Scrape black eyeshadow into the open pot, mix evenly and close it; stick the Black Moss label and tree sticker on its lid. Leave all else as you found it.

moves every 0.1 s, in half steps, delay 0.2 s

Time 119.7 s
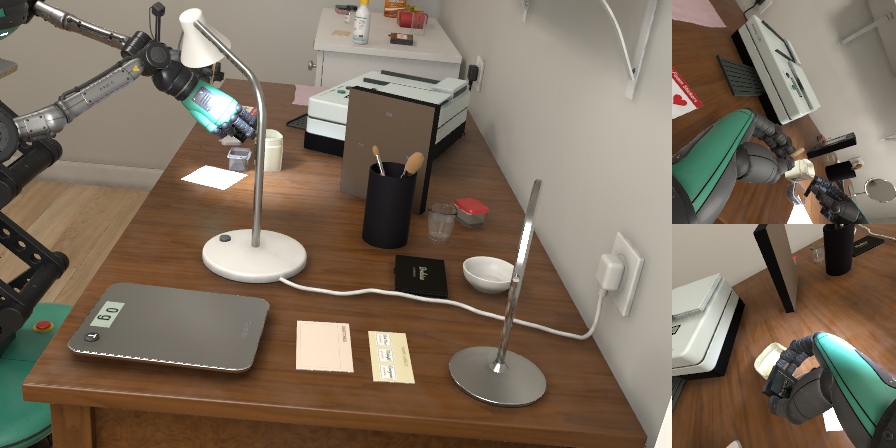C524 R461608616539560570576521439037t514520624i524572625m506572625r490543556l478542551e364599542 L439592661549502413415479451000t515459624i524447625m507446625r489457556l478458551e316571718

R501500491531504490500e467508486
R501498491529504489500e467508490
R498498492529504489500e466510494
R498496492528502488500
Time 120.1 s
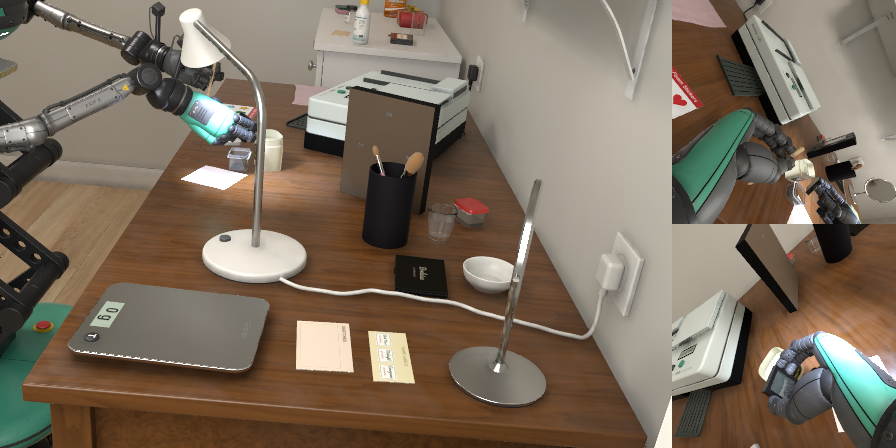C524 R461607614544541579576529442037t514520624i524572625m506572625r490543556l478542551e357601538 L439592661549502413415479451000t515459624i524447625m507447625r489457556l478458551e316571718

R498496492524500486500
R498494492524500486500
R497494494524500486500
R497492494524500486500
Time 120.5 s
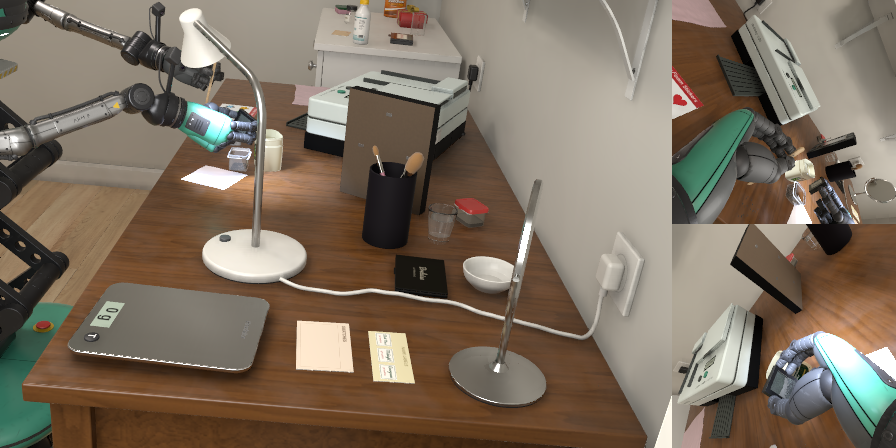C524 R461606613548520585579533448037t514520624i524572625m506572625r490543556l478542551e350603537 L439592661549502413415479451000t515459624i524447625m507447625r489457556l478458551e316571718

R497494494524500486500
R499494495524502486500
R499494495524502486500
R496494495524500486500
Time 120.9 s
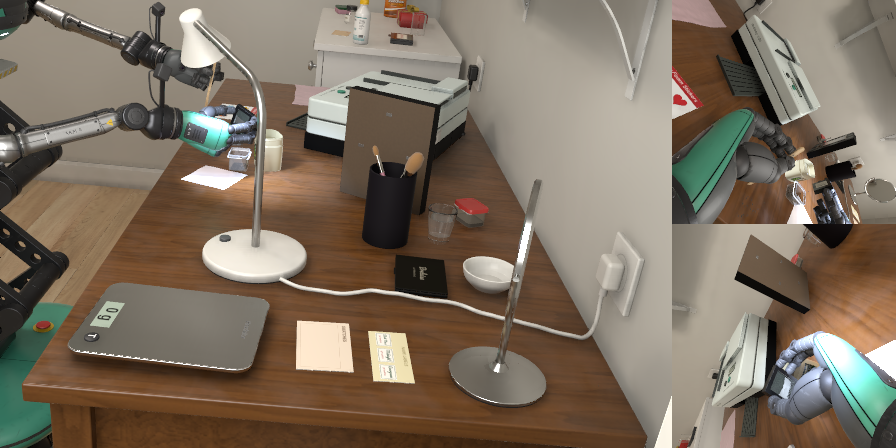C524 R460603611549497587583534455037t514520624i524572625m506572625r490543556l478542551e344604539 L439592661549502413415479451000t515459624i524447625m507447625r489457556l478458551e316571718

R496496495524500486500
R498496496524500486500
R499498495524500486500
R498500496524500486500
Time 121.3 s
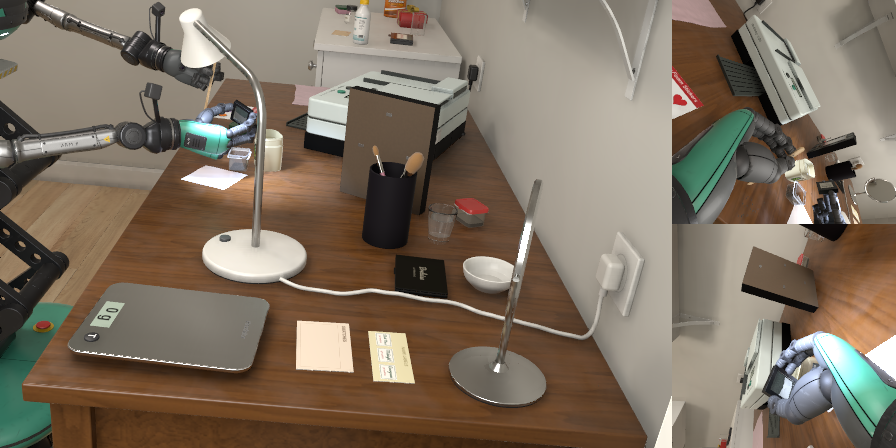C524 R460601610548476584586533460037t514520624i524572625m506572625r490543556l478542551e340605544 L439592661549502413415479451000t515459624i524447625m507447625r489457556l478458551e316571718

R498500496523500488500
R499500497518500489500
R498500499511500493500
R498500499506500497500
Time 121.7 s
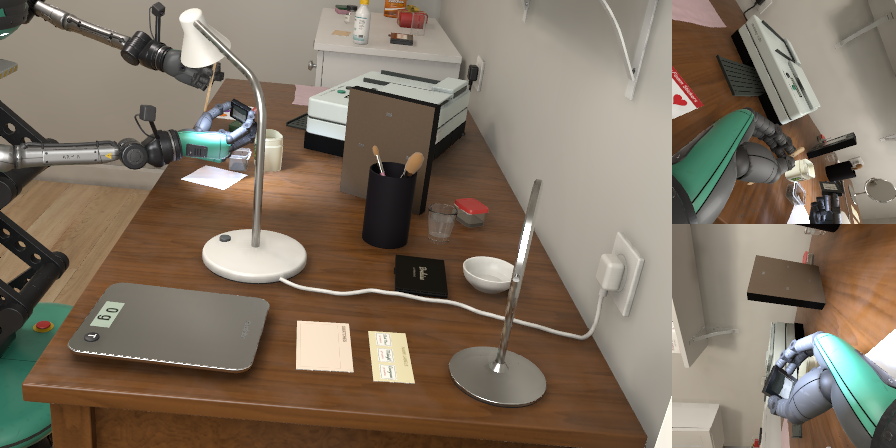C524 R459600609545457578589530466037t514520624i524572625m506572625r490543556l478542551e339606549 L439592661549502413415479451000t515459624i524447625m507447625r489457556l478458551e316571718

hold
hold
hold
hold
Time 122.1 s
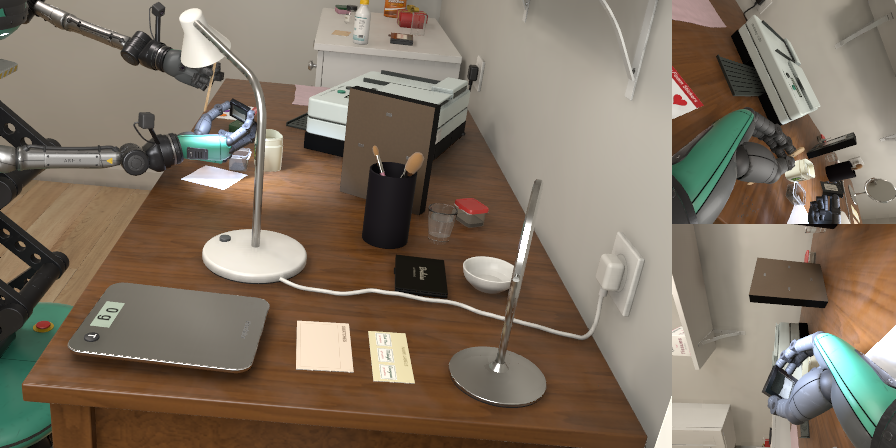C524 R459600609543453577590530467037t514520624i524572625m506572625r490543556l478542551e339606551 L439592661549502413415479451000t515459624i524447625m507447625r489457556l478458551e316571718

hold
hold
R501498503486500508500
R500496504472500516500
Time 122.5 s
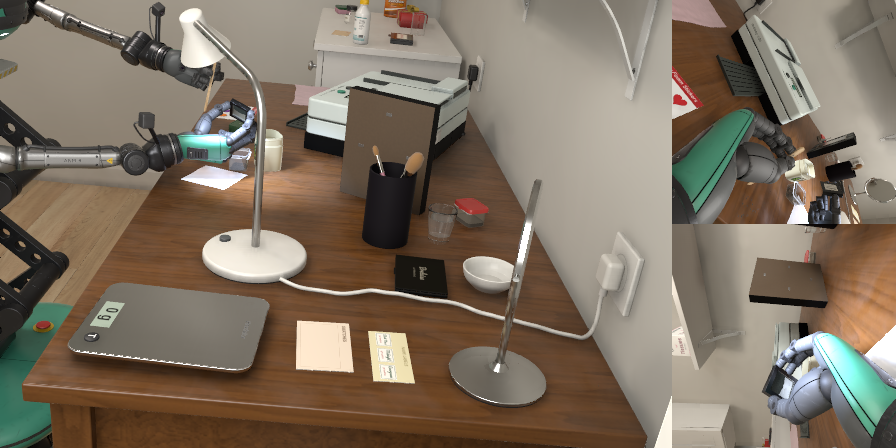C524 R459600609544453577590530467037t514520624i524572625m506572625r490543556l478542551e339606551 L439592661549502413415479451000t515459624i524447625m507447625r489457556l478458551e316571718

R497496505468500519500
R497496505468500519500
R499496506469500517500
R500496507469500517500e522494466
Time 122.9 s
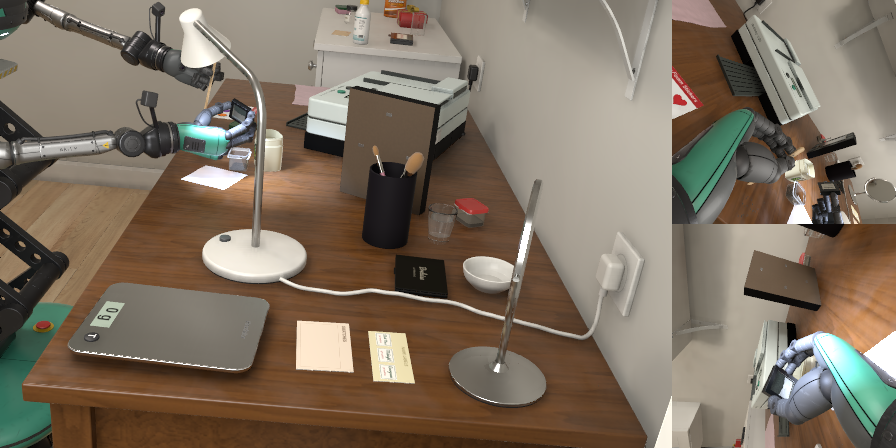C524 R459601610548473584586533461037t514520624i524572625m506572625r490543556l478542551e338606546 L439592661549502413415479451000t515459624i524447625m507447625r489457556l478458551e316571718

R500496507467500518500t503521495
R498496508467500518500
R497498510468500519500
R497498510468500519500e539492488
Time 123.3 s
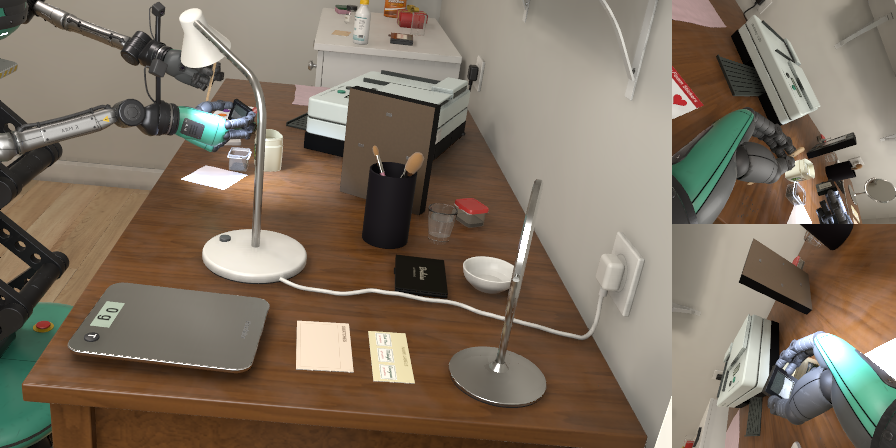C524 R459601612550501587581534453037t514520624i524572625m506571625r490543556l478542551e342604539 L439592661549502413415479451000t515459624i524447625m507447625r489457556l478458551e316571718

R496498511468500519500e542490492
R496498511468500519500
R494500510467494513500
R490502513468486507500
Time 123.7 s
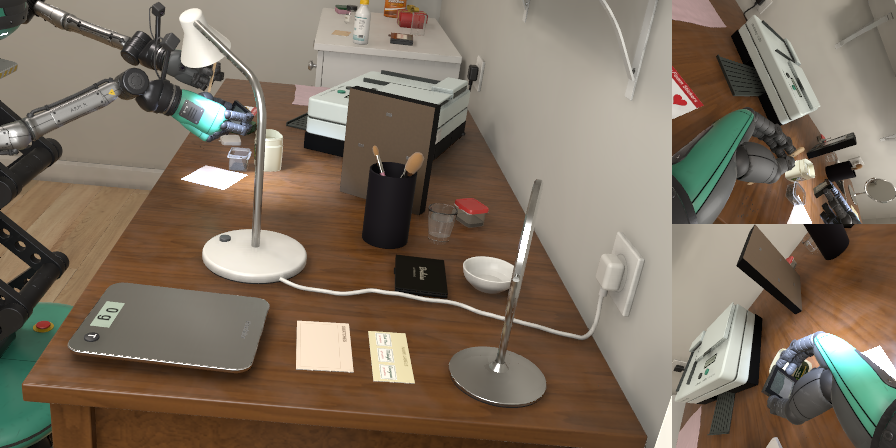C524 R458602614548528583577533445037t515520624i524572625m506571625r490543556l478542551e350603537 L439592661549502413415479451000t515459624i524447625m507447625r489457556l478458551e316571718

R489502515467482504500
R488504516467482504500 Li498508497m498510494
R488504516467482504500
R487504518469482505500e540484498
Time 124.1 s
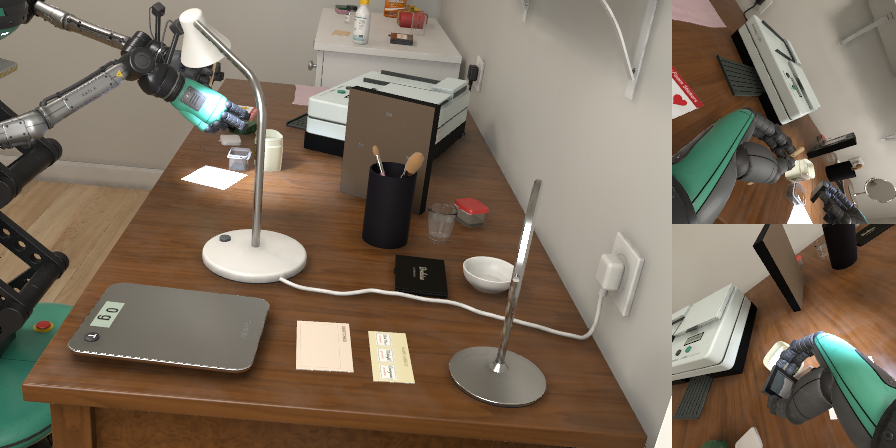C524 R456603616540548578580525445037t515520624i524572625m506571625r490543556l478542551e358600536 L439592661549502413415479451000t515459624i524447625m507447625r489457556l478458551e316571718

R487504518469482505500 Lm501508497
R486504517467482504500
R485504519467484504500
R484504521467484504500 Lm499510495
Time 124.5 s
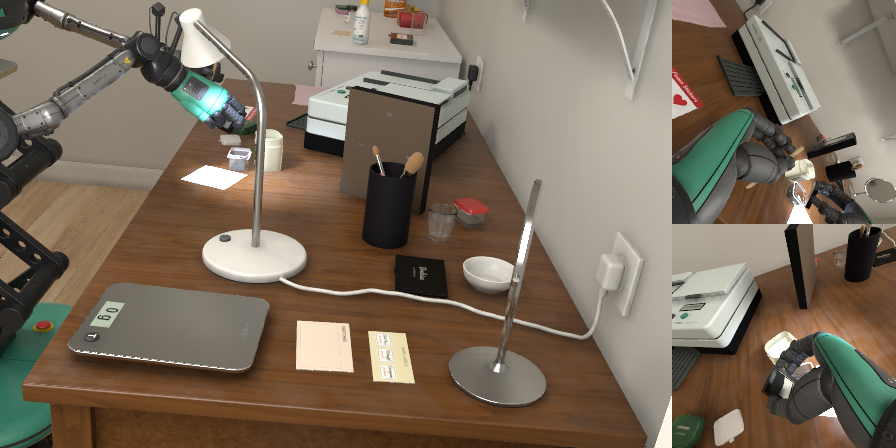C524 R452605619526569567587514452037t515520624i524572625m506571625r490543556l478542551e366597536 L439592661549502413415479451000t515458624i524446625m506447625r489457556l478458551e316571718

R486506520467482504500
R486506520467482504500
R485506519469482505500
R484506521469484505500
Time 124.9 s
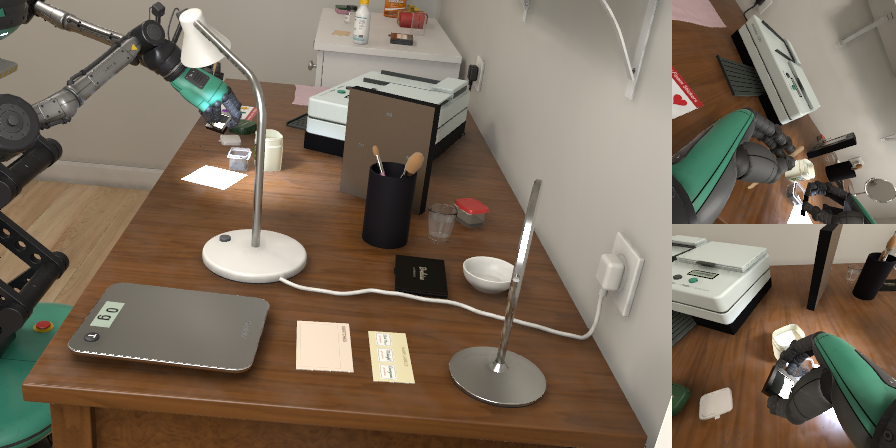C524 R449608623516585551592506461037t515520624i524572625m506571625r490543556l478542551e373594540 L439592661549502413415479451000t515459624i524446625m506447625r489457556l478458551e316571718

R484506521467484504500e533476526
R484506521467482504500
R485508519467482504500
R485508519469484505500
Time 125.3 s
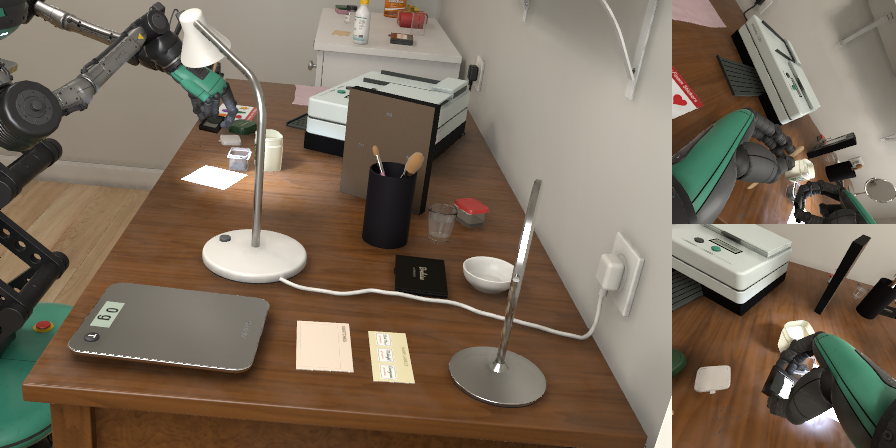C524 R445609627508595530596501473037t515520624i524572625m506571625r490543556l478542551e380590545 L439592661549502413415479451000t515459624i524446625m506447625r489457556l478458551e316571718

R487508518469484505500
R487512518469482505500
R487520518473484503500
R487528515480490502500t501521495i498489498m501491498
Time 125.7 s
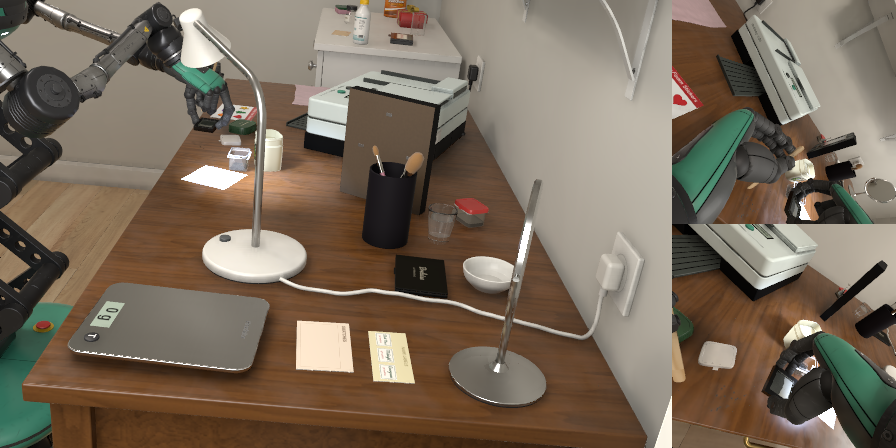C524 R442612630501600507599500485037t515520624i524572625m506571625r490543556l478542551e385585552 L439592661549502413415479451000t515459624i524446625m506447625r489457556l478458551e316571718

R492540509490494501500
R495550504
R497542501500500500500
R500528500
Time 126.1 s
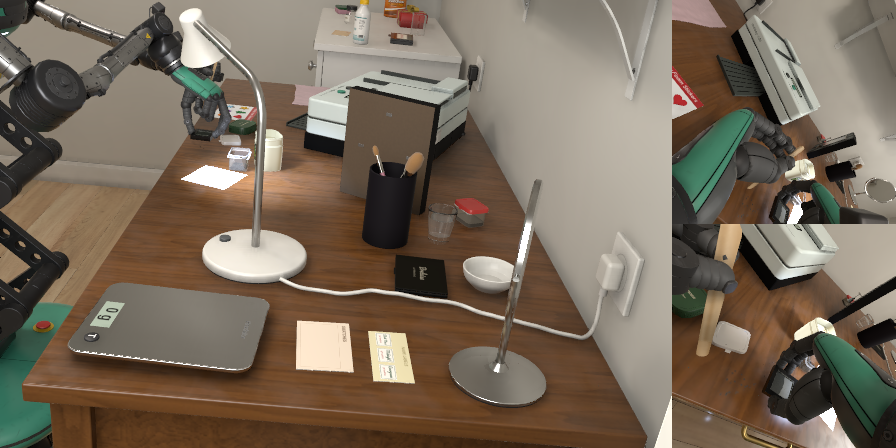C524 R439619632500600495600500493037t514520624i524572626m507572625r490543556l478542551e386584557 L439592662549502413415479451000t515459624i524446625m506447625r489457556l478458551e316571718

R500518500e501500498
R500512500 Lt501482493m500509495
R501506498
hold
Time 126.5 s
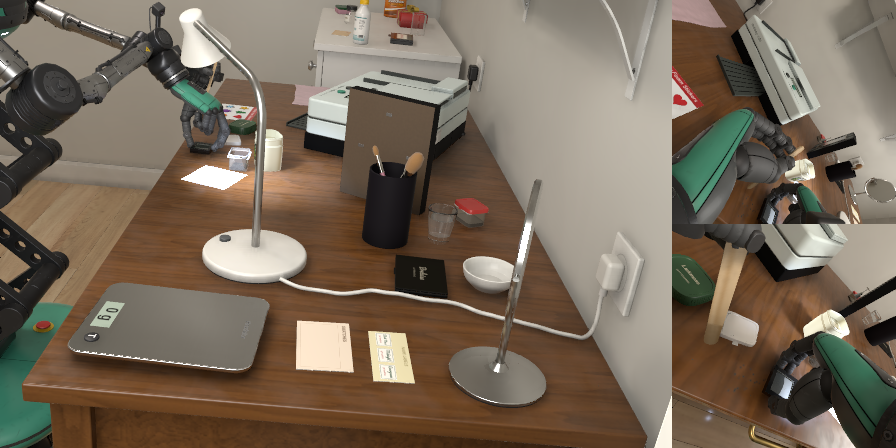C524 R439625632500600494600500492037t514520624i524572626m507572625r490543556l478542551e385586556 L439592661549502413415479451000t515459624i524446625m506447625r489457556l478458551e316571718

hold
hold
hold
Rt503521495i499490498m499490497
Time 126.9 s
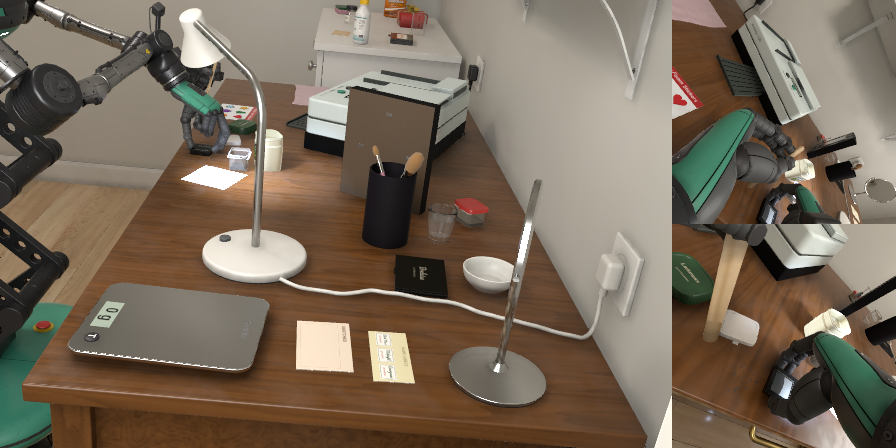C524 R439626632500600495600500492037t514520624i524572626m507572625r490543556l478542551e385586556 L439592661549502413415479451000t515459624i524446625m507447625r489457556l478458551e316571718

Rt503517496i499492498m499492497
Rt501506499i500497499m500497499
Rt499500500i500501500m501500500
Rt499499500i500501500m501502500
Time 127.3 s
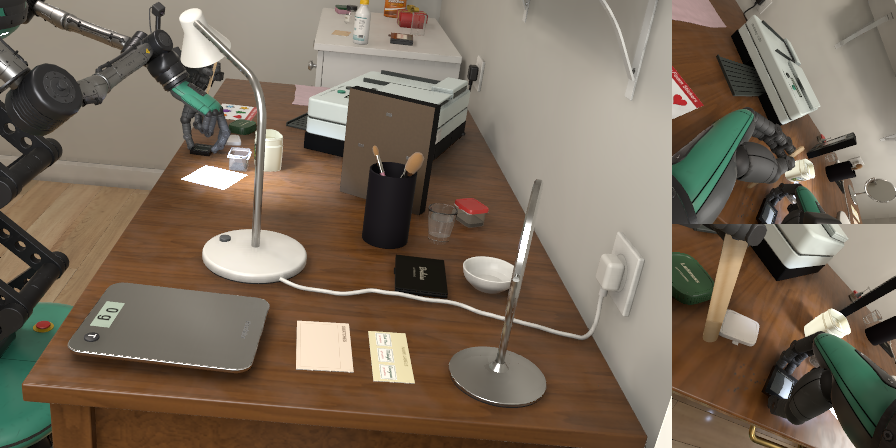C524 R439626632500600495600500492037t514520624i524572626m507572625r490543556l478542551e385586556 L439592661549502413415479451000t515459624i524446625m507447625r489457556l478458551e316571718

Rt499499500i500502500m500502500 Lm498510494
Rt500498500i500502500m500502500
Rt500495500i500505500m500505500r500500501l500500501
Rt501493500i500508500m499508500r500500503l500498504 Lm501507496
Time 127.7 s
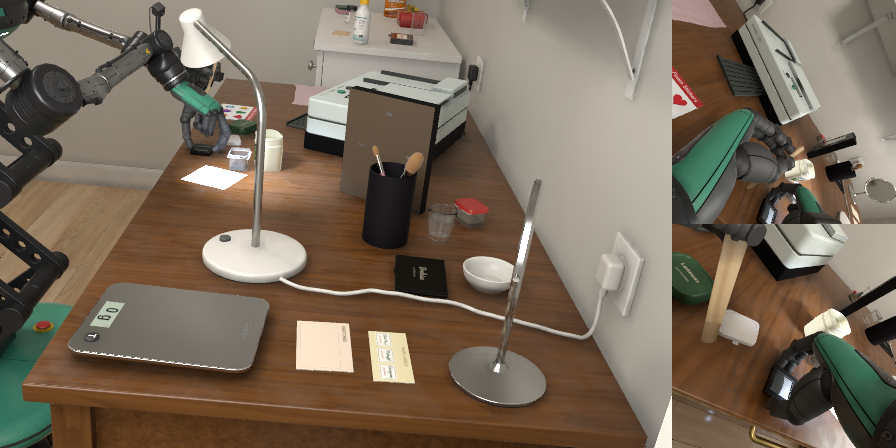C524 R439626632500600495600500492041t514518624i524574626m508574625r490543556l478542551e385586556 L439592661549502413415479451000t515459624i524446625m506447625r489457556l478458551e316571718

Rt501495500i500506500m499506500r500499504l500499503
Rt501498500r500498507l501499504
Rr500499504 Lm499509495
Rr500501503l501498504
